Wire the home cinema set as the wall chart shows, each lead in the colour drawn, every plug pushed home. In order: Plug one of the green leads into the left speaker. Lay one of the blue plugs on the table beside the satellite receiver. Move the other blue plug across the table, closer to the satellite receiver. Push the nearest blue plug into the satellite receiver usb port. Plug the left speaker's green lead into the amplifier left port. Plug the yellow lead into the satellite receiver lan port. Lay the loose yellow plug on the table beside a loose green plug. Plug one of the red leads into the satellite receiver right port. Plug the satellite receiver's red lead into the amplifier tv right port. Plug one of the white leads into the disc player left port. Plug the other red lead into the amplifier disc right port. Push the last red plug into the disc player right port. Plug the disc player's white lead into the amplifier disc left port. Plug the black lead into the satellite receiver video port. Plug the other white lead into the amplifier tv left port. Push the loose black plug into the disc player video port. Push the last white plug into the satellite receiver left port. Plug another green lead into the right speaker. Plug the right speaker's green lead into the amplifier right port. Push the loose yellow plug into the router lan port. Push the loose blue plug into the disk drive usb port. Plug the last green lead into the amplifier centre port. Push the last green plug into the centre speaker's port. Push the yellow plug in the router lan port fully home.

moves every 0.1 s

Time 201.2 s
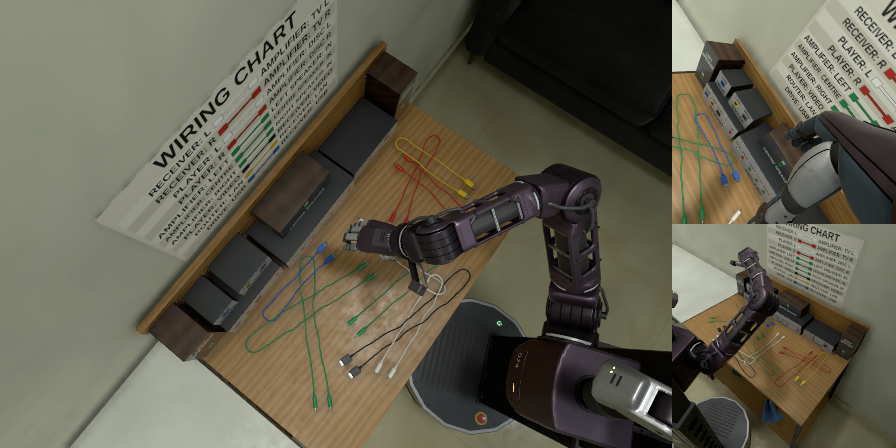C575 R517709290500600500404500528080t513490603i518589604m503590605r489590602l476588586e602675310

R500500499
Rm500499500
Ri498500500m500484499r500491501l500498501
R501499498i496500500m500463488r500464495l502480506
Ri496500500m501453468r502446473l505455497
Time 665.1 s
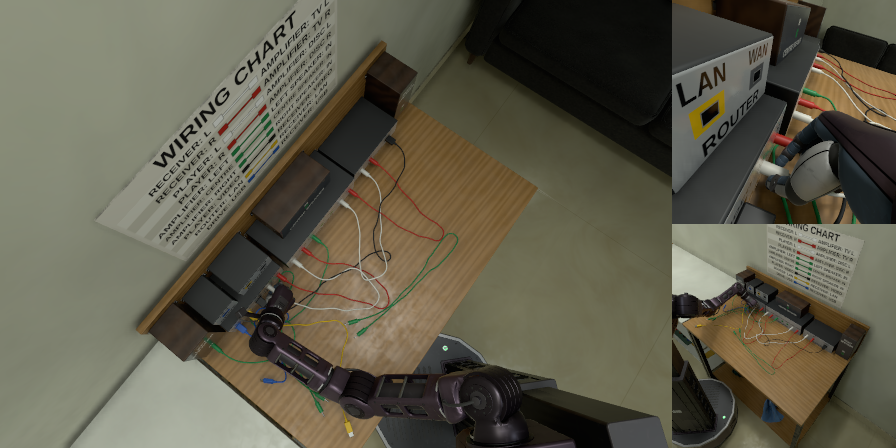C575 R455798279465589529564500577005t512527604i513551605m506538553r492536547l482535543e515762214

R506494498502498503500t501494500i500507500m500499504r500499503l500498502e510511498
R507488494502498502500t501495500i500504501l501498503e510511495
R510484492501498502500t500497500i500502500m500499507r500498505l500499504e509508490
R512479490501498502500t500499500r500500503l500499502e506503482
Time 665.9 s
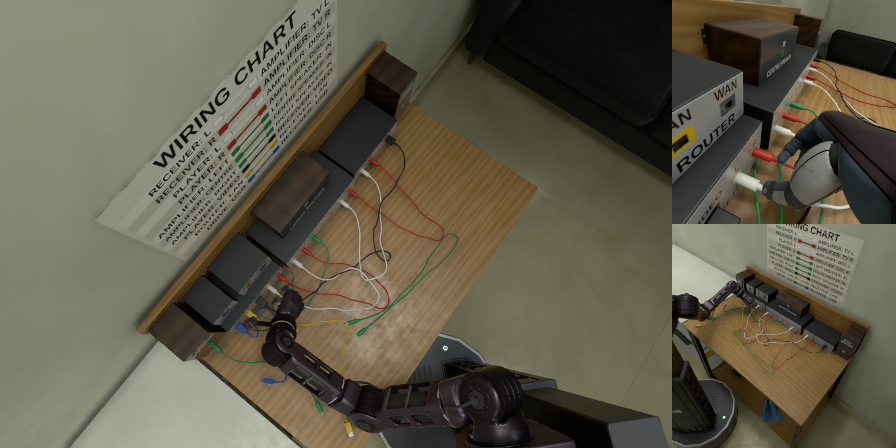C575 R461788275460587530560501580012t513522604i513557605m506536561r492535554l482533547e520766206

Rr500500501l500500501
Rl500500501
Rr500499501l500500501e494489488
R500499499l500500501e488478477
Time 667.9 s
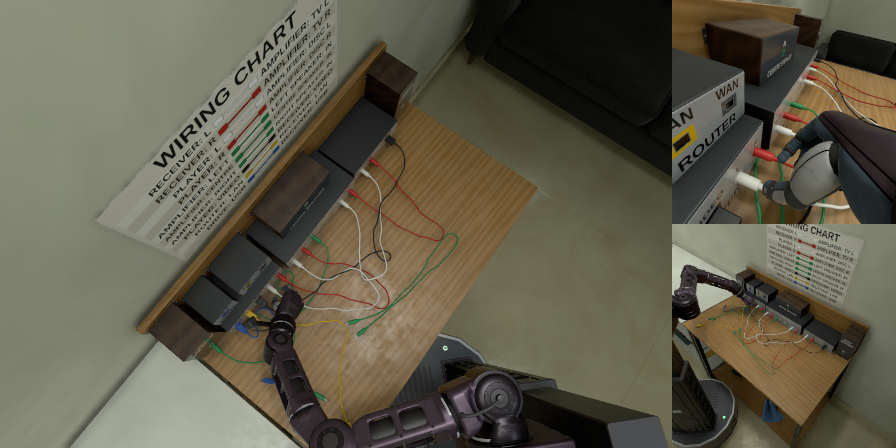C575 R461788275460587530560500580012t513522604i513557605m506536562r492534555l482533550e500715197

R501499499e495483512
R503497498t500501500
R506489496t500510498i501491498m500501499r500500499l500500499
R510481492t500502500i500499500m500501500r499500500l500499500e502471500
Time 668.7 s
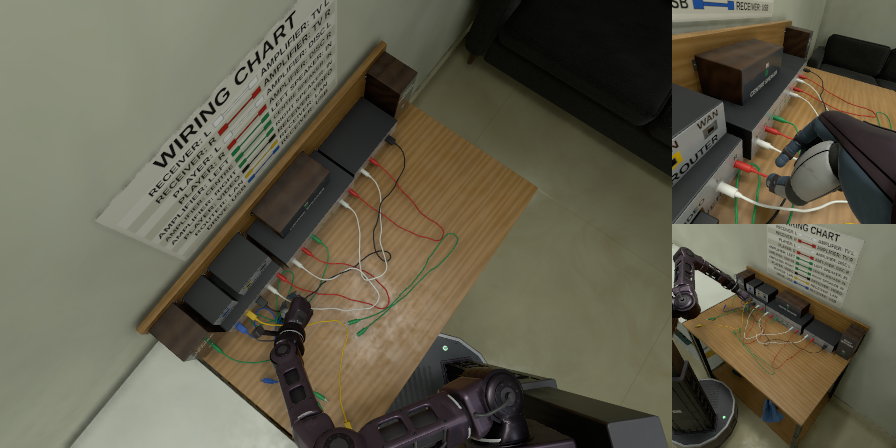C575 R469771269460587530560501580005t513527604i513552605m506537562r492534555l482533550e503689197

R520460485e521456494
R516468489e518466498
R509483494e510482500
Re503494500
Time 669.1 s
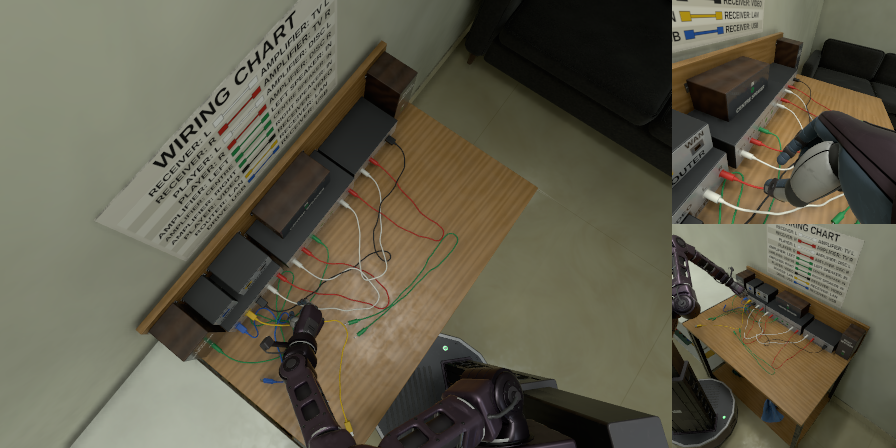C575 R476759264460587530560501580009t512524605i513555605m506537562r492534556l482533550e511675195

hold
hold
hold
B495498505
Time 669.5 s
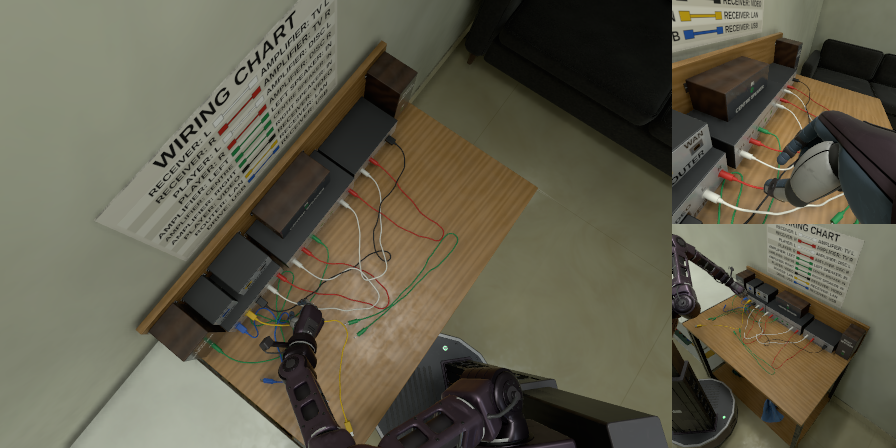C575 R476759264460587530560500580009t512524605i513555605m506537562r492534556l482533550e511675195

B487494514
B478491523
B471487531
B464484539
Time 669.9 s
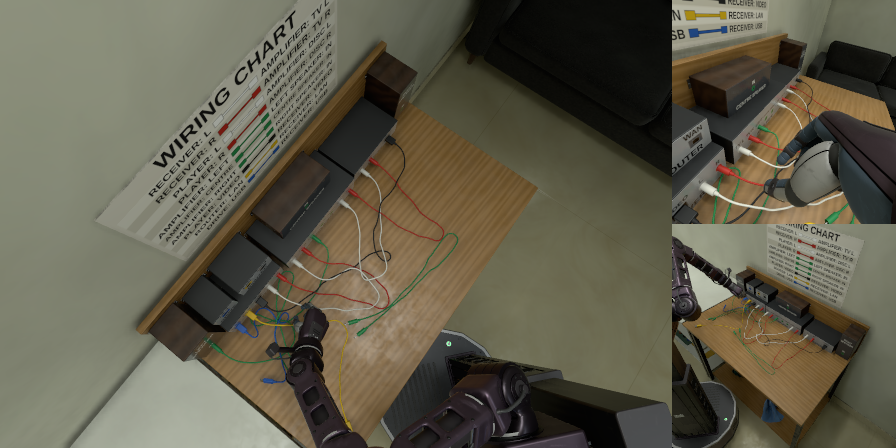C575 R479759261458587527555500583009t512524605i513555605m506537562r492534556l482533550e518674194

B457480546
B451478552
B447475557
B444473561
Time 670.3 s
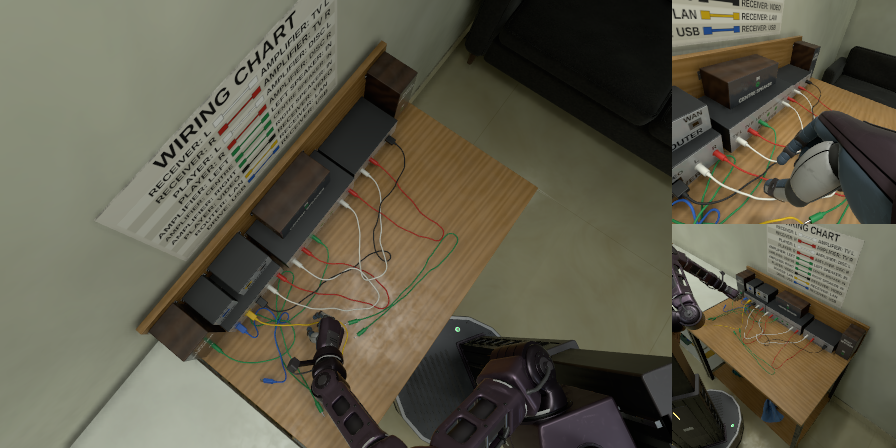C575 R487758254455587521542500591009t512524605i513555605m506537562r492534556l482533550e536675195

B441472564
B439471566
B437470567
B438471566
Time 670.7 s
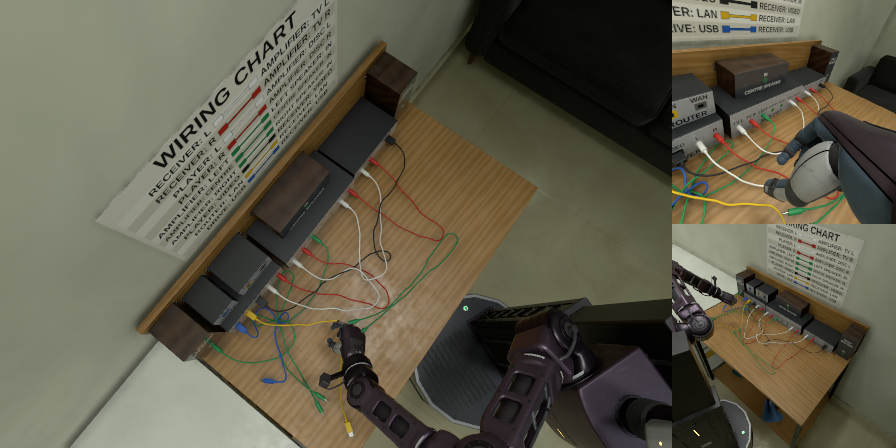C575 R499759248452587511522500597009t512524605i513555605m506537562r492534556l482533550e559675200

B440472565
B443472563
B446474559
B450476554
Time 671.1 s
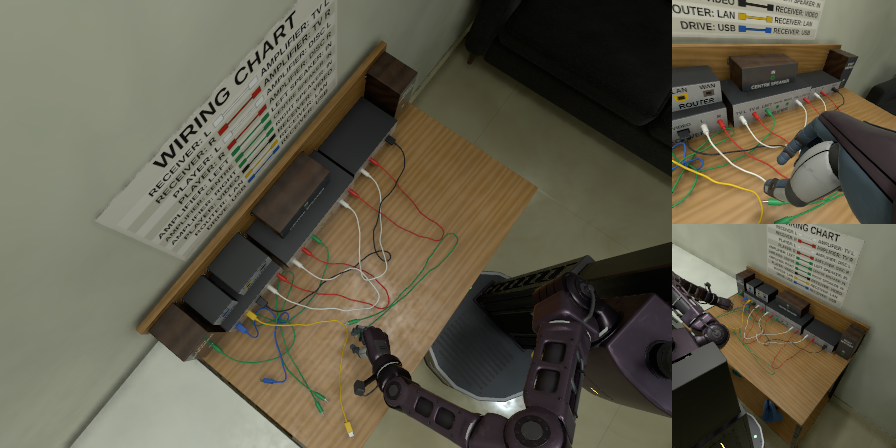C575 R512759245450587501503500600009t512524605i513555605m506537562r492534556l482533550e580675209

B455479548
B461483542
B468486534
B476490526
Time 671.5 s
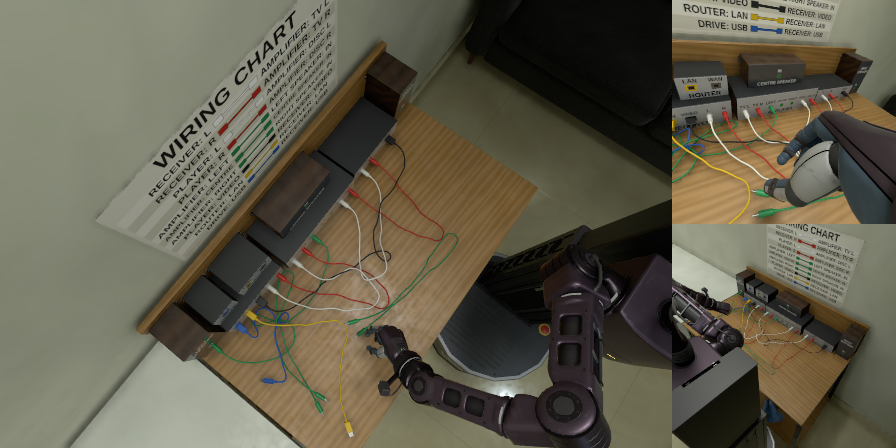C575 R520758245450587495490500600009t512524605i513555605m506537562r492534556l482533550e593675218

B483493518
B491496509
hold
hold
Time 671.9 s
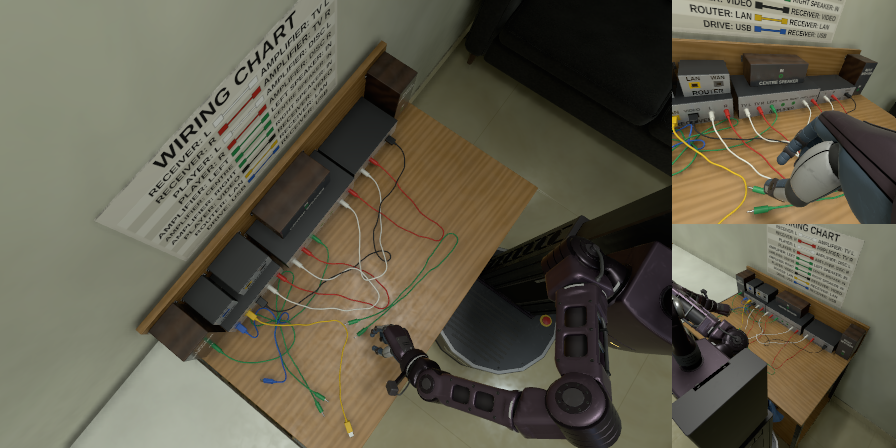C575 R523758245451587493487500599009t512524605i513555605m506537562r492534556l482533550e596675220

hold
hold
hold
hold
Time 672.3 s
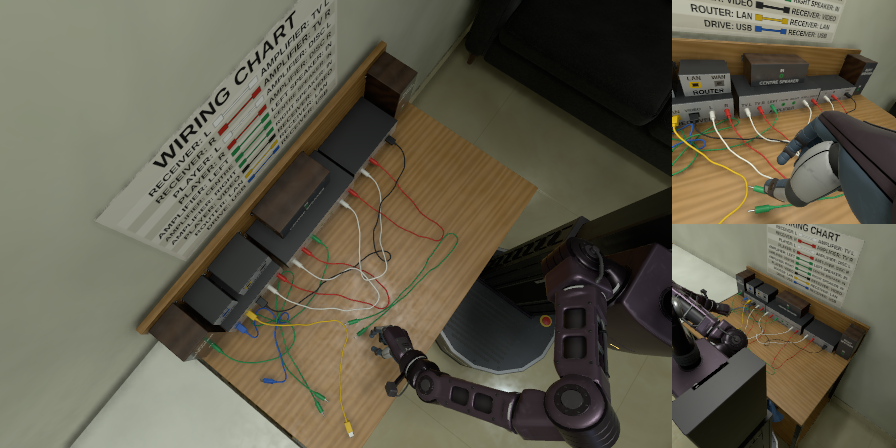C575 R522759245451587493487500599009t512524605i513555605m506537562r492534556l482533550e596675220

R501505500e500505500
R501513500e500513500
R501520500e500520499
R502524500e500524498
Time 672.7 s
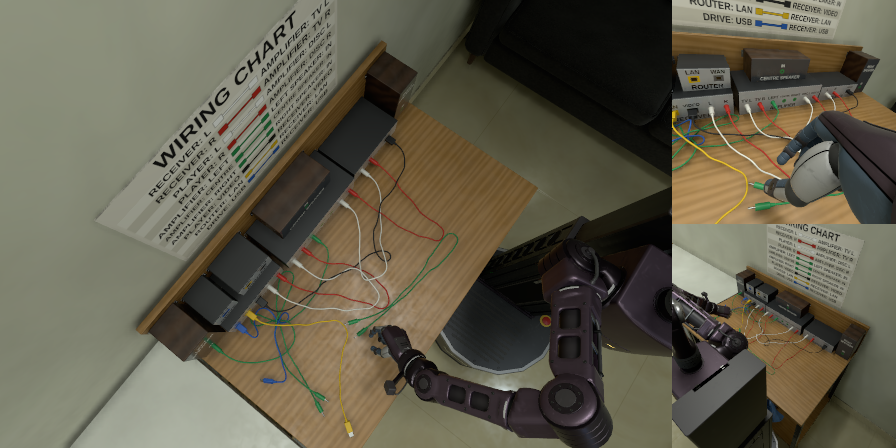C575 R522764245451587493487500599009t512524605i513555605m506537562r492534556l482533550e595680220

R502523500e500524499
R501521500e500522500
R501521500e500522500
R502520500e500521500
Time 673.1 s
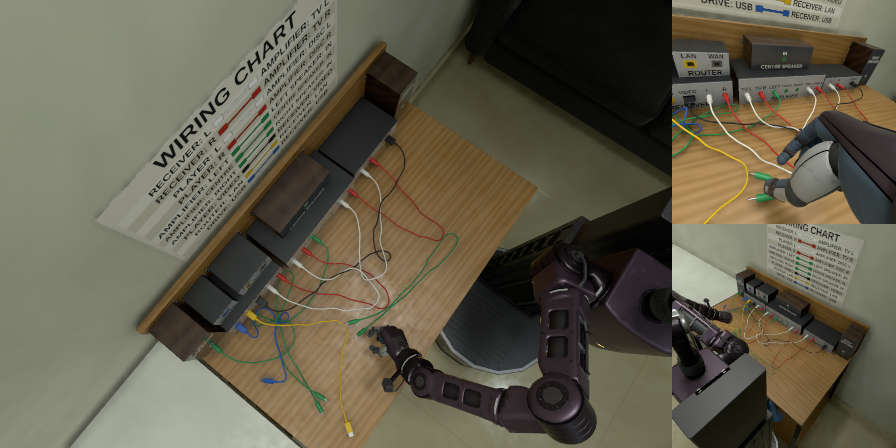C575 R522774245451587493487500599009t512524605i513555605m506537562r492534556l482533550e595690220

R502515500e501516502
R501507500e502509502
R501501500e501503501
hold
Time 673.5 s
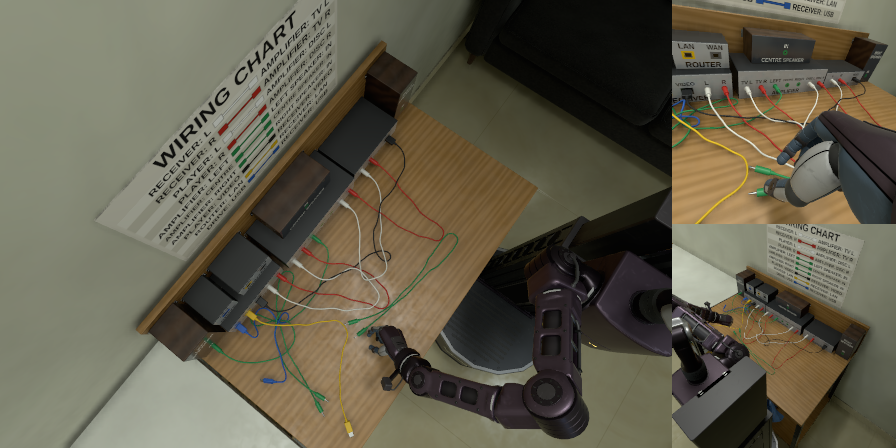C575 R522778245451587493487500599009t512524605i513555605m506537562r492534556l482533550e596695220

hold
hold
R502504506500499500500
R502508514500497500500e494503501
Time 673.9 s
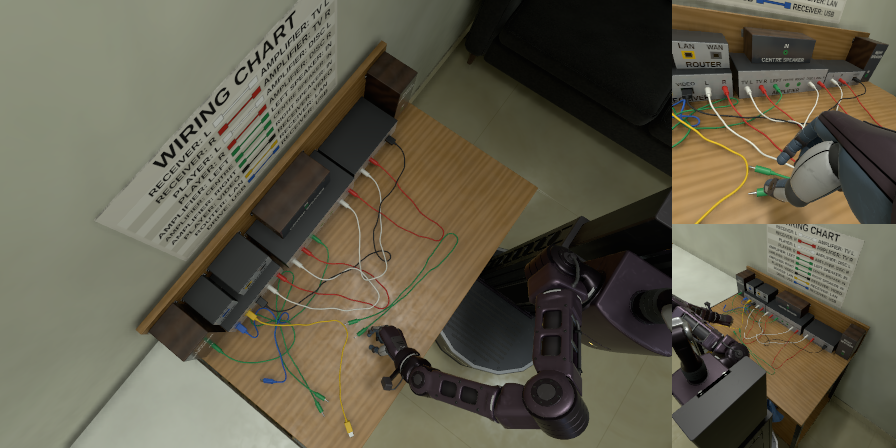C575 R522779245451587493486500599009t512524605i513555605m506537562r492534556l482533550e596695220

R502513521500495501500e493507499
R502517526500493500500e496518492
R501519527500492500500
R500520525500492501500
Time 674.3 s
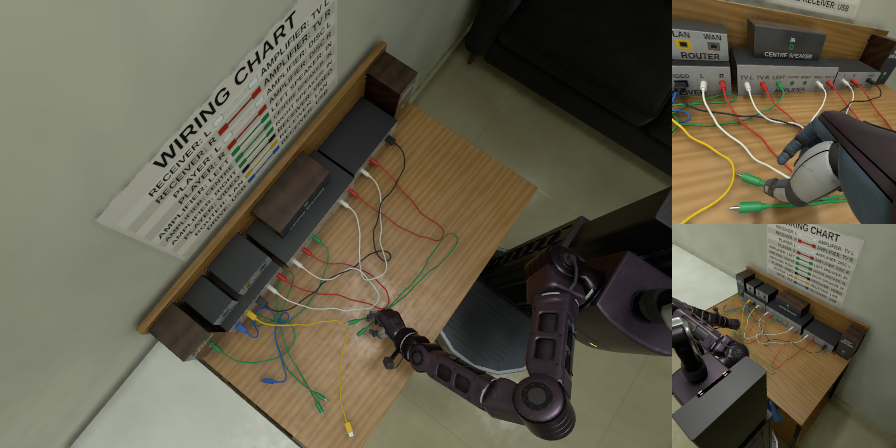C575 R523786256452587488477500597009t512524605i513555605m506537562r492534556l482533550e593703217

R497519516500493501500
R495517507500496500500
R496510501500498500500
hold
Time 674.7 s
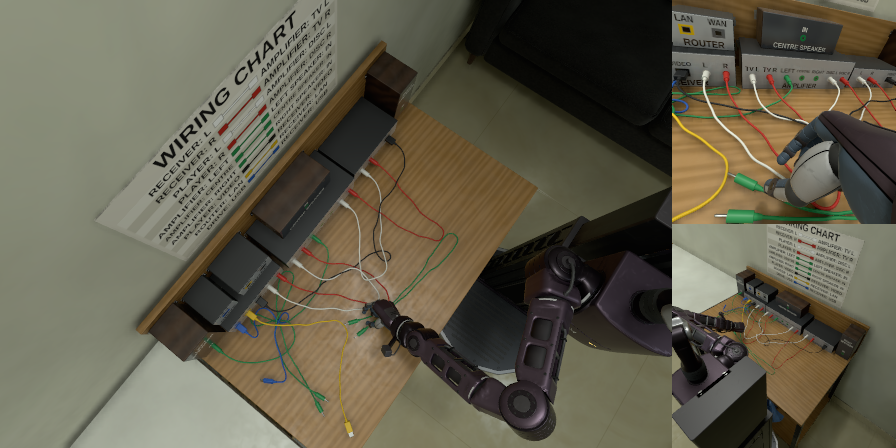C575 R521794260453587485470501595009t512524605i513555605m506537562r492534556l482533550e591714214

hold
hold
hold
hold
R493510498500501500500
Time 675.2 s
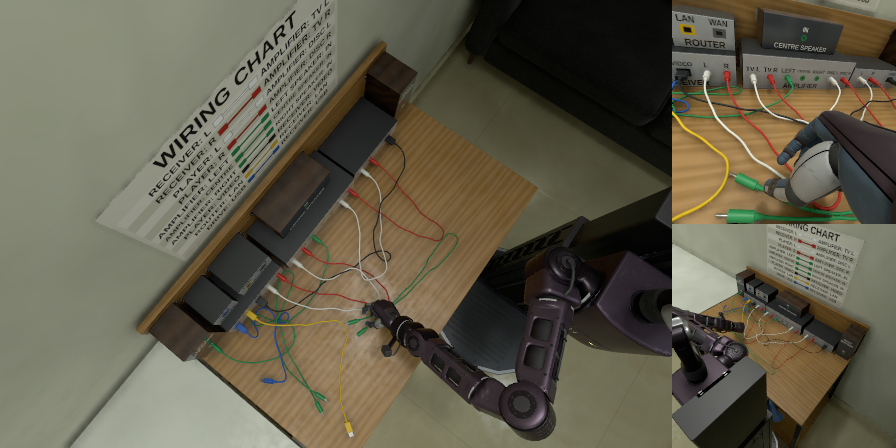C575 R521793260453587484470501595009t512524605i513555605m506537562r492534556l482533550e591714214

R484520496500502500500
R483523496501502500500
R488521496500502501500
R494517498500501501500
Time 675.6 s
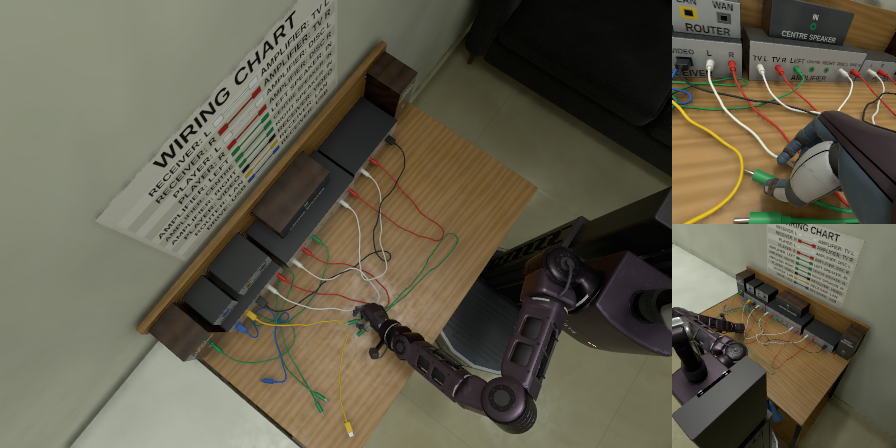C575 R514803258452587486473500596009t512524605i513555605m506537562r492534556l482533550e585721216

R499514499
R501508500
hold
hold
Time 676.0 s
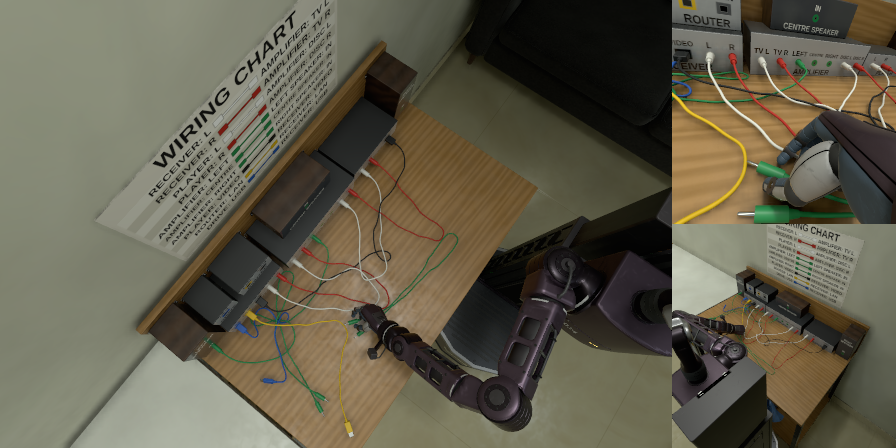C575 R514806258451586486473500596009t514524605i513555605m506537562r492534556l482533550e584724216

Rt498506499i500496500
hold
Ri501496500
Rt499505500i501495500
R500502499
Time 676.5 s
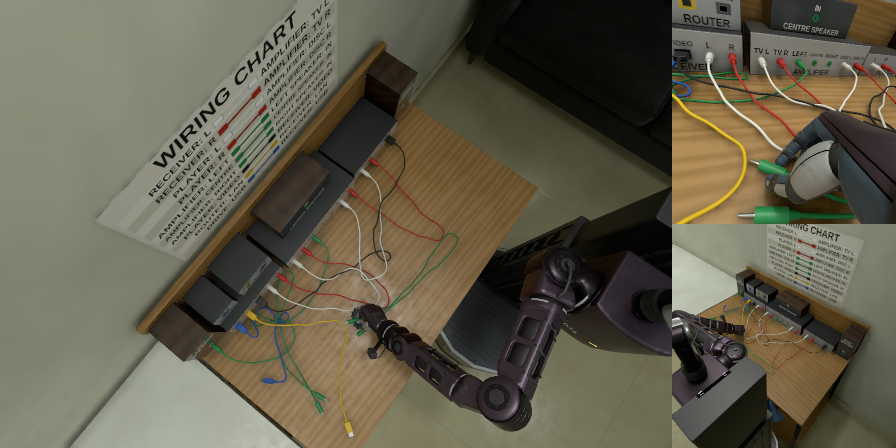C575 R513806258451586486473500596003t514528604i513551606m506537562r492534556l482533550e584725216

Rt499500500i500499500
Rt500506497i501493497m500500499r500500499l500500499
Rt500512495i502487495m500500497r500500497l500500498
Rt501516494i503484494
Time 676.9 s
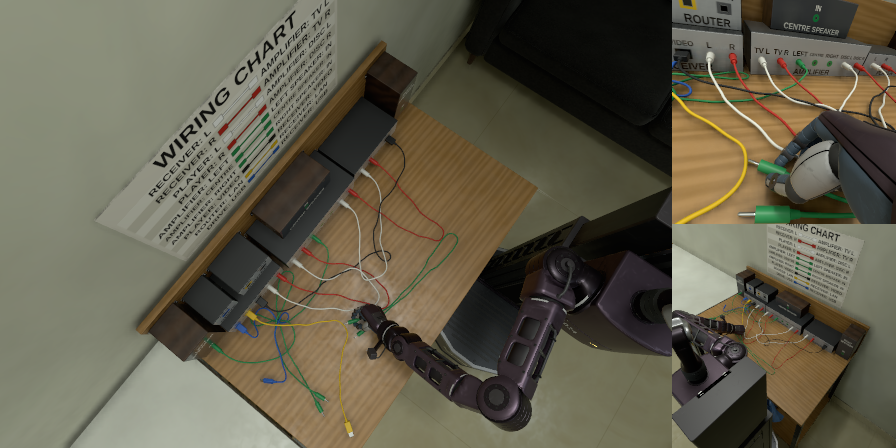C575 R513806258452586486473500596001t514529604i514549605m506537561r492534555l482533549e584724216

R500498500i502486494m500500497l501500498
R500494501m500500497r500500498l501500498
R501490501t501512496i501488496r500500498
R502487500t501508498i501493498m500500497r500500498l500500498
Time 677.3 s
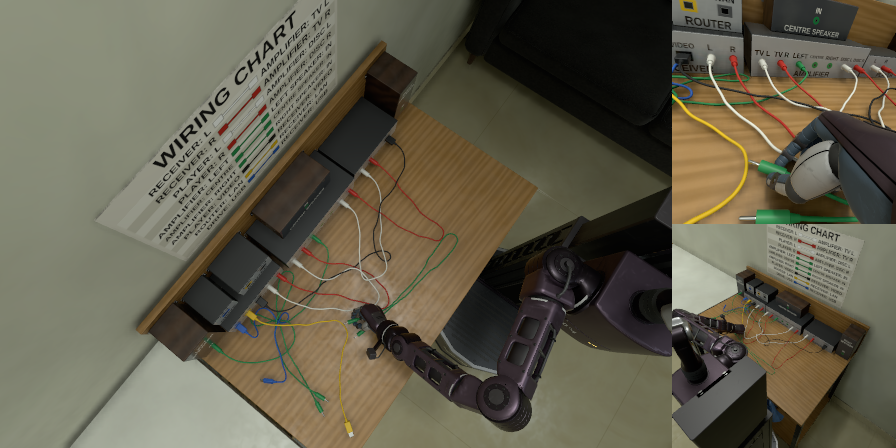C575 R513804258452587486473500596001t513530604i513549605m506537558r492534552l483533547e584722216

R502485499t501506498i501495498r500500498l500500498
R501486500m500500497r500500498
R501491500r500501498l500501498
hold
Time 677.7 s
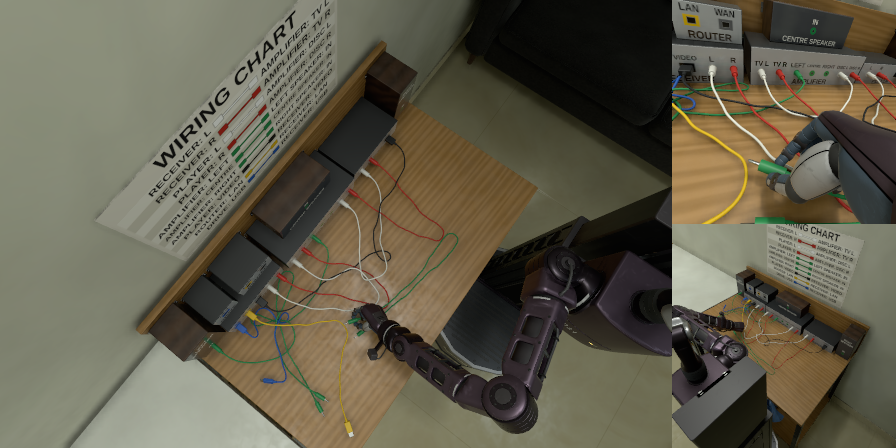C575 R513799258452587486473500596001t513530604i513550605m506537554r492534550l482533545e585717217

hold
hold
R501489500500502500500r499501499
R502478502500504500500
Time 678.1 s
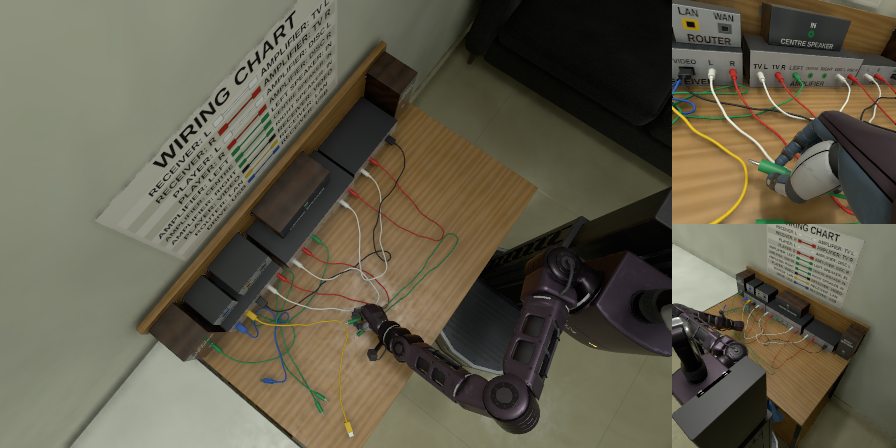C575 R513796258452587487475500597001t513530604i513550605m506537554r492535548l482534544e585715217

R505469511500507500500
R509466522500510500500
R513471534500513500500e493465520
R517479544500516500500t501507498i501492498e489472522
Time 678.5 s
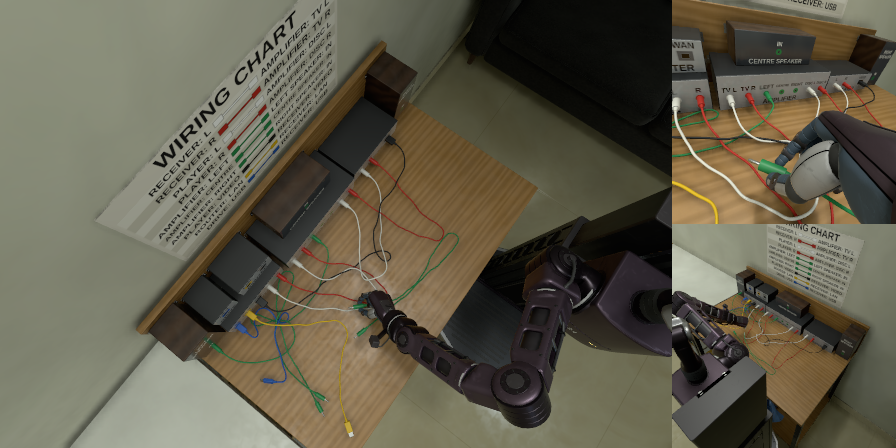C575 R517784269450587495491500600001t513530604i513550605m506537554r491535548l482534544e584700223

R518484549500517500500t501509497i501490497m500501499r500501499l500501499e486477523
R519486549500518500500t501508498i501492498e484479526
R519487548500519500500t501506498i501494498
R518487547500519500500t501507498i501493498
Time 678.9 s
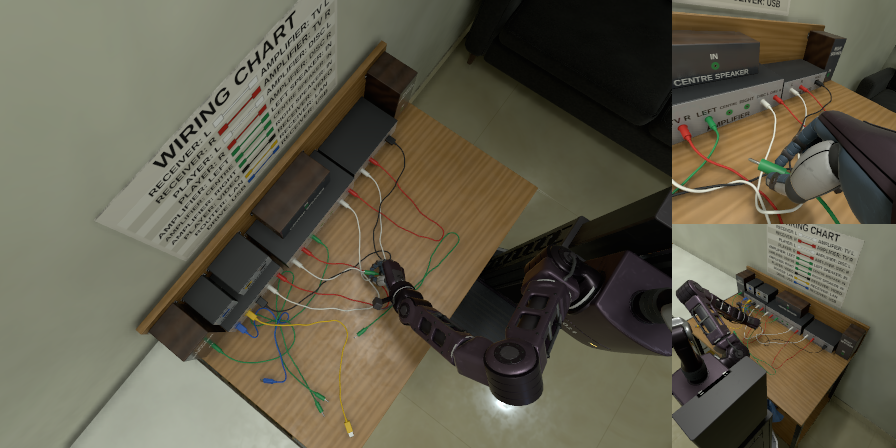C575 R525778291451587508518501598002t514530604i513550605m506538553r491536547l482535543e578691234

R517488547501519500500t501506498i501494498
R517490546501519500500m500500501
R517493545500519500500l500500501
R517495545500519500500t500507498i501493498
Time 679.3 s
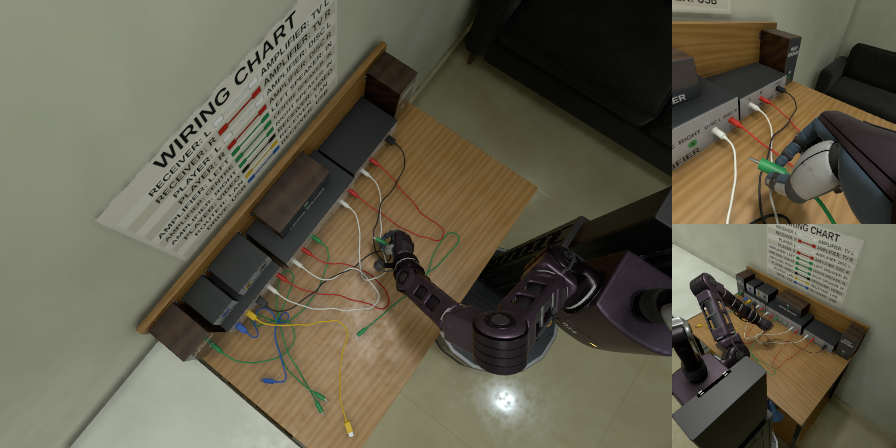C575 R532774311455587522545501589002t514529604i513550605m506538554r491536547l481535543e571686246

R517497546501519500500t500506498i501494498r500500501
R517499546501519500500
R517499547501519500500
R518499548500519500500
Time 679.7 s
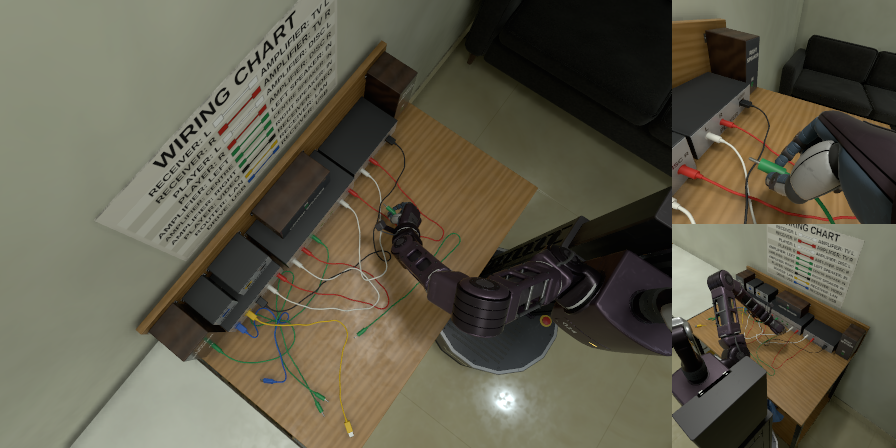C575 R540774332464587534568500573002t514529604i513550605m506538554r491536548l481535544e564685261

R518499549500519500500t500507498i501493498
R518500550501519500500
R518500551501518500500t500508497i501491497r500500499l501500499
R518499551501516501500t501510497i502490497m500500499
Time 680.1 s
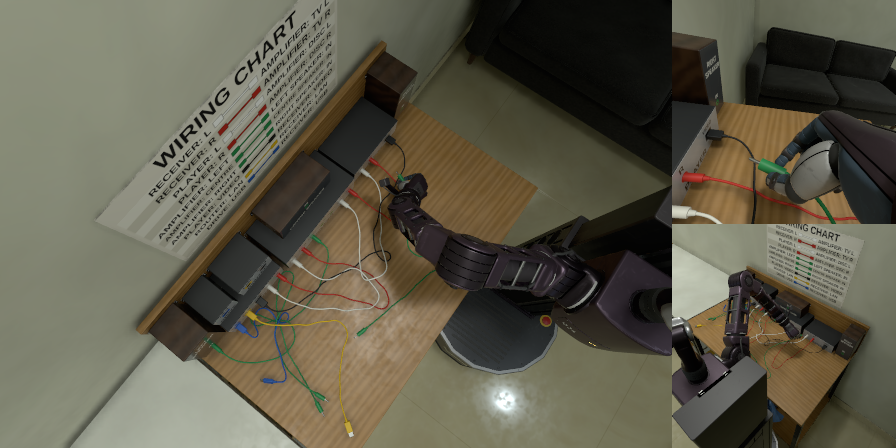C575 R548774355474587542586500552001t514530604i513550605m506538554r491536548l482535543e559686281

R518501551501514501500t501512496i502488496e498507548
R519503550501513500500t501513496i502487495e499511548
R519507550500509500500t501514495i502485494
R518510550500505500500
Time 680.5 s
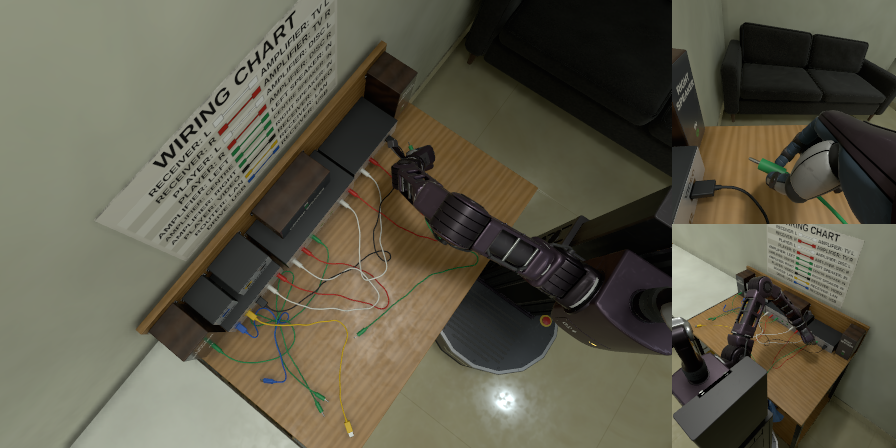C575 R556776377482587546593500537001t514530604i513549605m506538553r491536547l482535543e559690301

R518512550501502500500
R518513550e497529532
R518514549e496534529
R517514549e500534530
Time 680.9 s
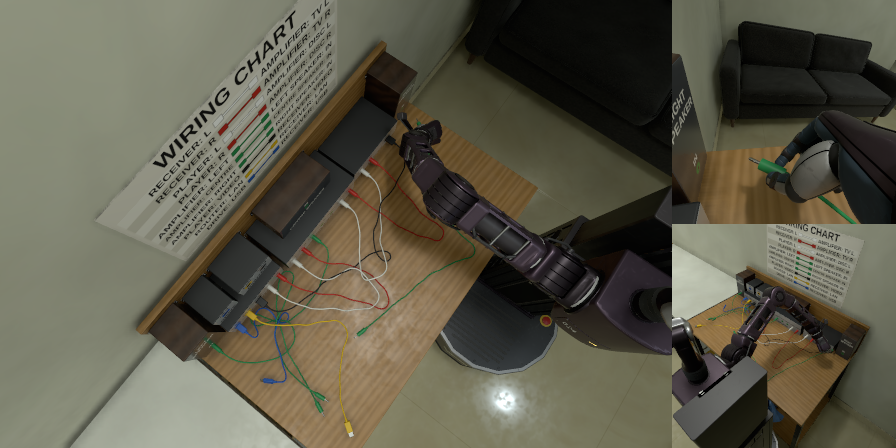C575 R564783399483587546593500536001t514530604i513549605m506538553r491536547l482535543e558701316

R516515549e503538532
R513517546e505540529
R506516532501492501500e504531520
R499514517501484501500e502518509
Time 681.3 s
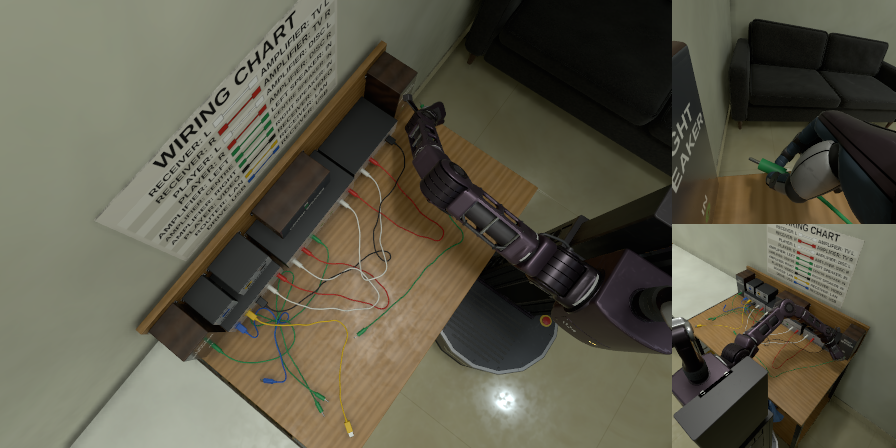C575 R568791416479587544590500543001t514530604i513549605m506538553r491536547l482535543e560716328

R496510506501481500500e501508503
R496508501501482500500e502503504
R495506499501484501500t500512496i502488496e503499504
R495505498501486501500t500507498i501493498r500501499e503499504
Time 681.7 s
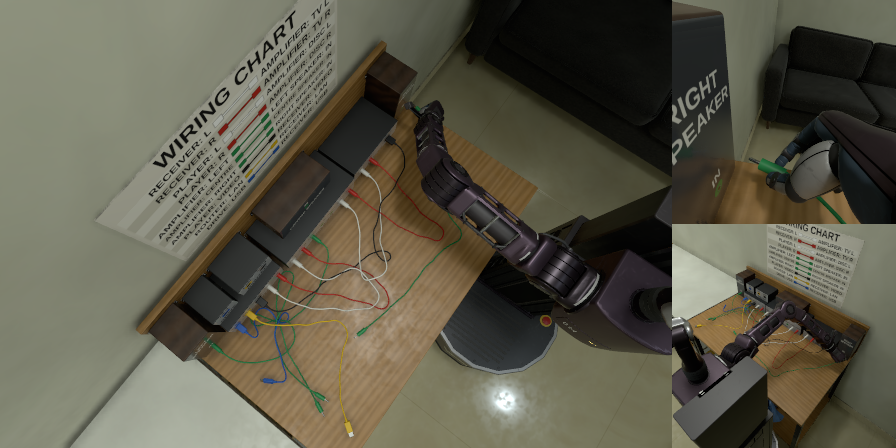C575 R565795417468587538577500564001t514530604i513550605m506538553r491536547l482535543e561717330

R496503498500490500500t500505498i501494498e502501503
R499501499500495500500r500500501e501502502
Rm500500501e499503500
Rl500500501
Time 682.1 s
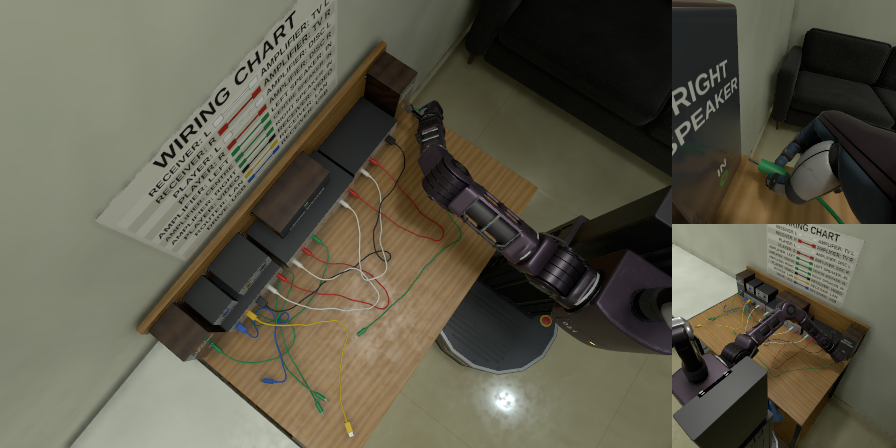C575 R565795417465587536572500569002t514529604i513550605m506538553r492536548l482535543e562717330

hold
R500499498
hold
Re496506496
hold
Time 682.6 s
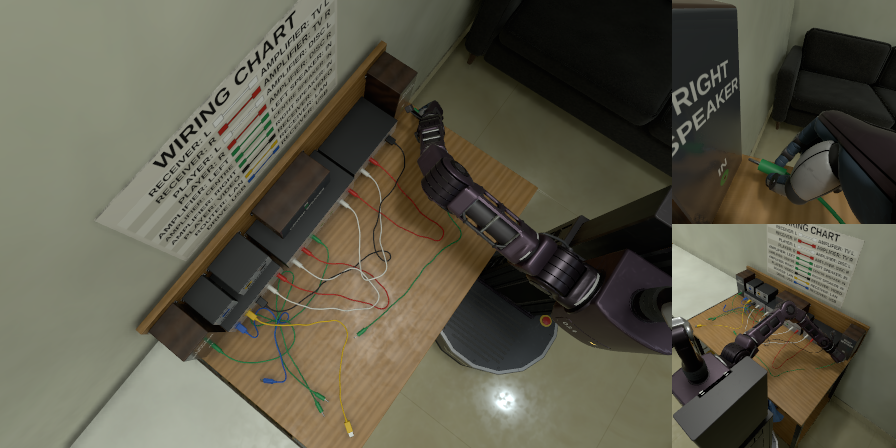C575 R565795417465587536572500569002t514529604i513550605m506538554r492536548l482535544e561718330

hold
Re496508497
hold
Re496507496
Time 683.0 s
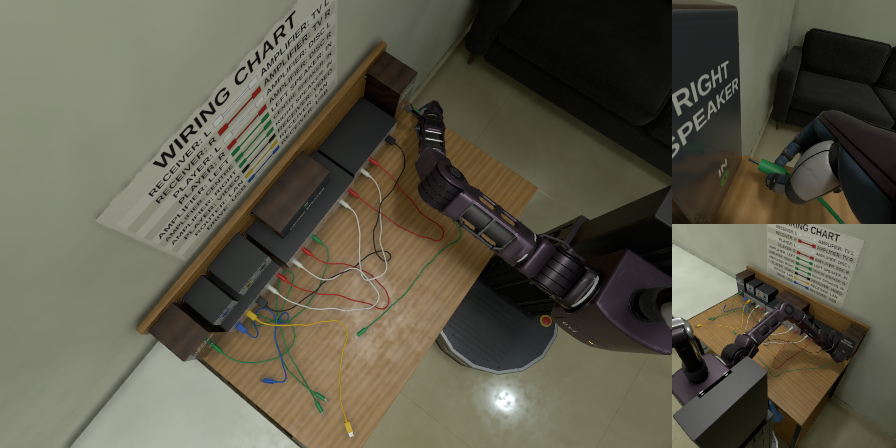C575 R564795417465587536572500569002t514529604i513550605m506538554r492536548l482535544e560720328

Re495509495
hold
Re496509496
Re495511495
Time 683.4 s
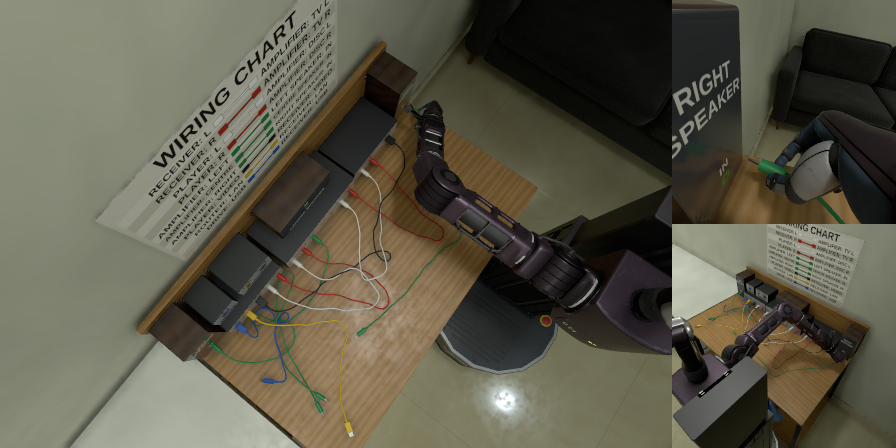C575 R564795417465587536572501569002t514529604i513550605m506538554r492536548l482535544e558723327

Re495511494
hold
Re497509497
Re496511496
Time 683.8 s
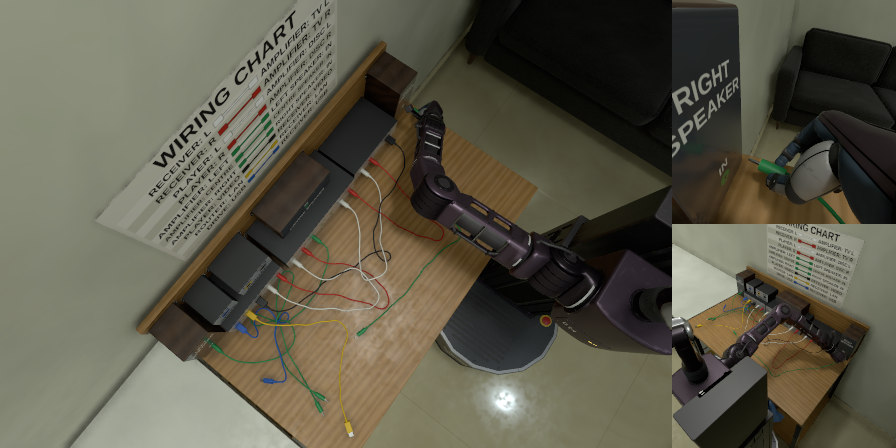C575 R564795417465587536572501569002t514529604i513550605m506538554r492536548l482535544e556727325

Re496511496
Re497509497
hold
hold
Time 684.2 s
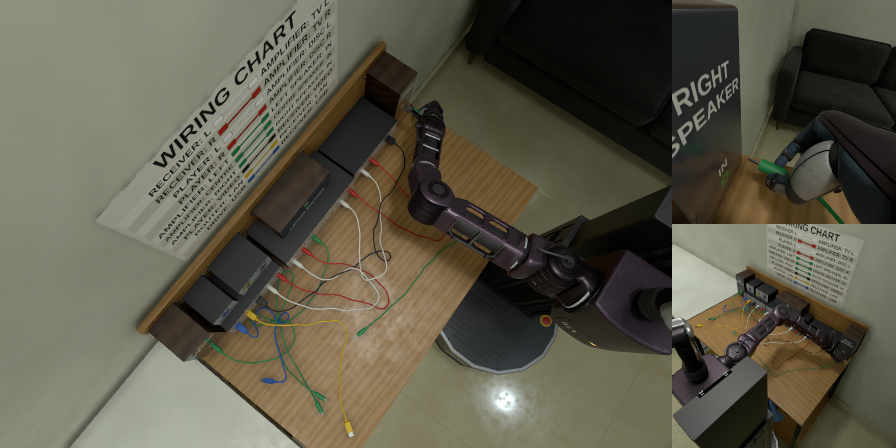C575 R564795417465587536572500569002t514529604i513550605m506538554r492536548l482535544e555731323

R499501498500498500500
R495506497500495500500
R493509496500493500500
R496506497501495500500
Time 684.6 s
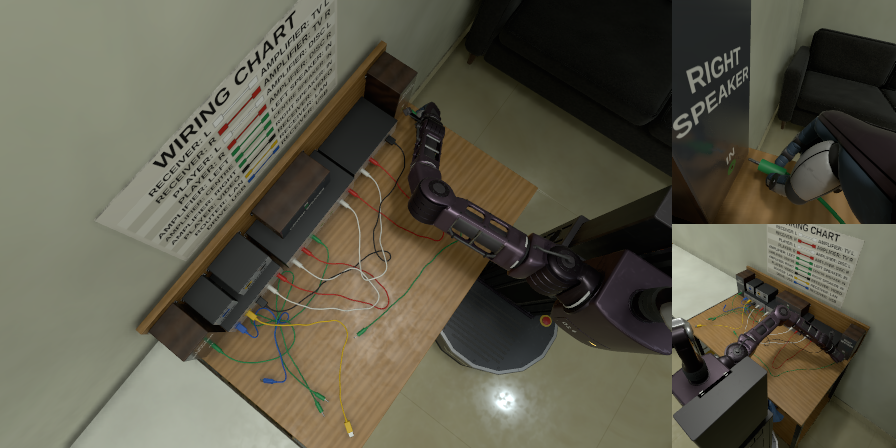C575 R562798416463587533568501574002t514529604i513550605m506538554r492536548l482535544e555731323

hold
hold
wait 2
R500499498
R500499497
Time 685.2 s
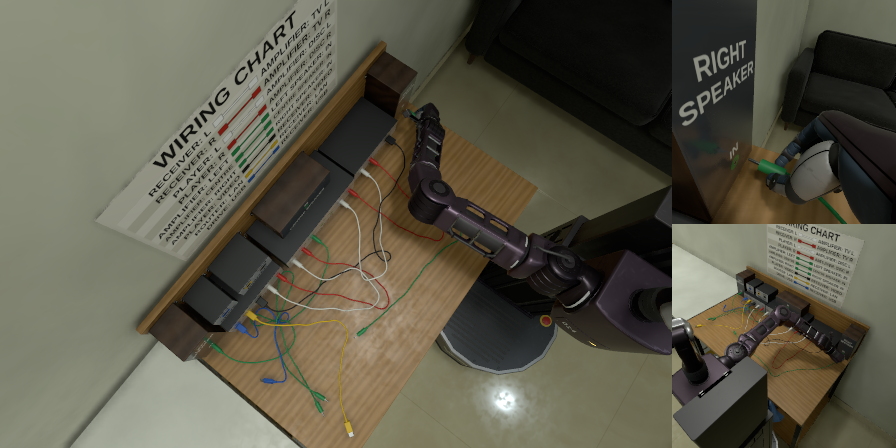C575 R562798416462586534567500575002t514529604i513550605m506538554r492536548l482535544e555731323

hold
hold
R501499498
hold
R500499499500498500500t501507498i501493498
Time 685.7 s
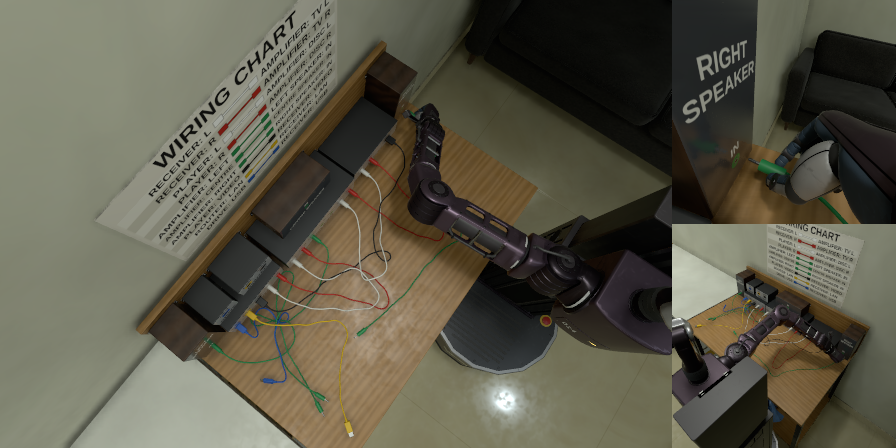C575 R562798415462586533566500575002t514529604i513550605m506538554r492536548l482535544e555730323

R497500500499494499500t501508498r500500499
R495500502499492499500l500500499
R496500502m499500499e501505503
R497499501
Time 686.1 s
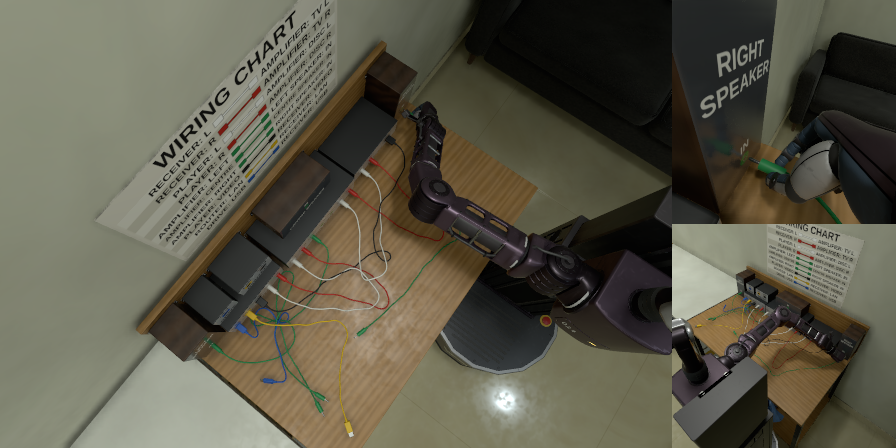C575 R560799416461587529560500580002t514530604i513550605m505538553r492536547l481535543e556732324

R496499501500501500500
R496499501500503500500
R496499501501504500500
R497499501501503500500
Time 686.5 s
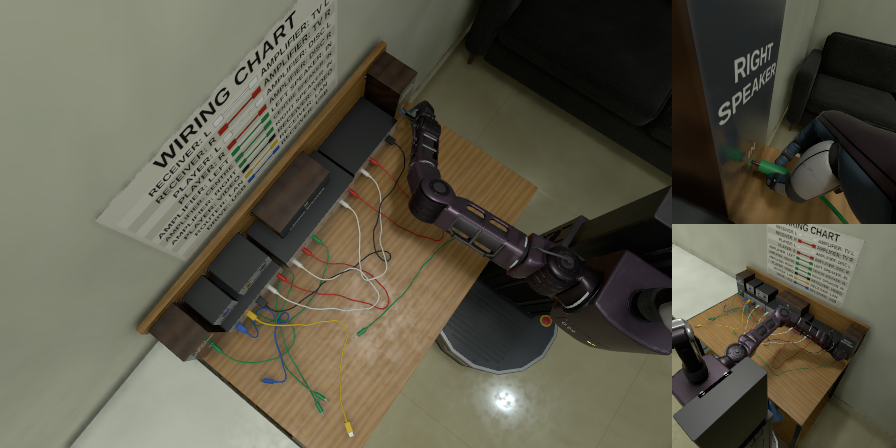C575 R558799417462587531564500577001t513530604i513550605m505538553r492536547l481535543e556732324

R498499500500502500500t501508498i501491497
Rt502510497i502489496
R499500499t503512496i502487495
Rt504514495i503485494
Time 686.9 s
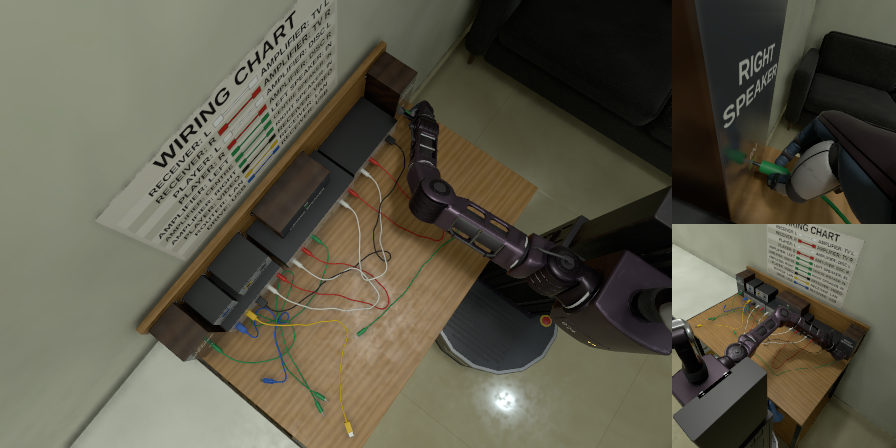C575 R558799418463587532565500576001t512530604i513549605m505538553r492536547l481535543e556732324

Rt504516494i503484493
R499499499t504518493i503482492
R497499500
R495499500
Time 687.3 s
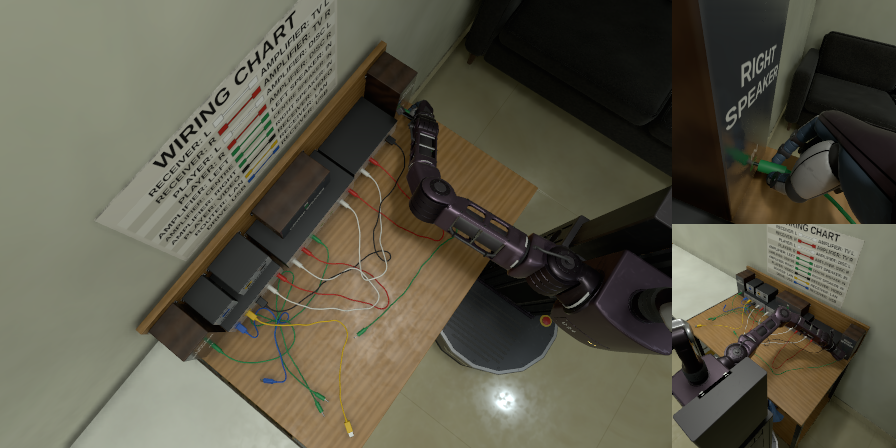C575 R558798418463587532565500576000t513530604i518549605m505538553r492536547l481535543e556732325

R496500499i499481491
Ri499481491
Rt505518493
hold
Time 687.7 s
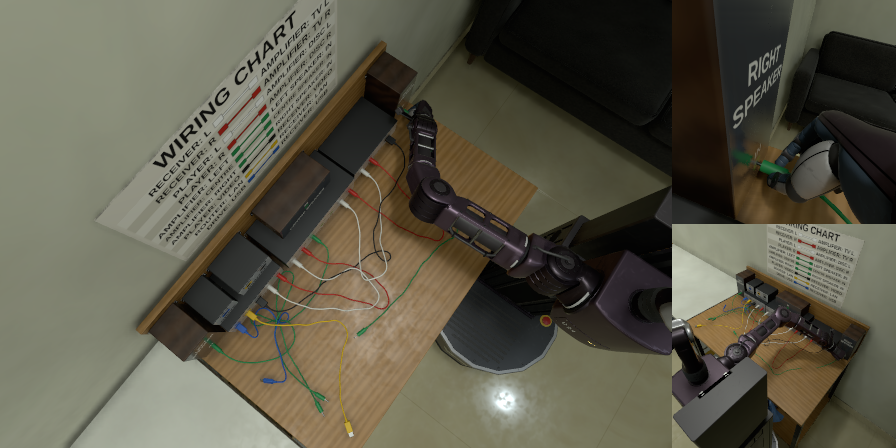C575 R557799418463587532565500576001t512530604i513549605m505538553r492536547l481535543e556732325

Rt506519492i504483492
hold
Rt506523490i504478490
R496500500t506524488i502475487
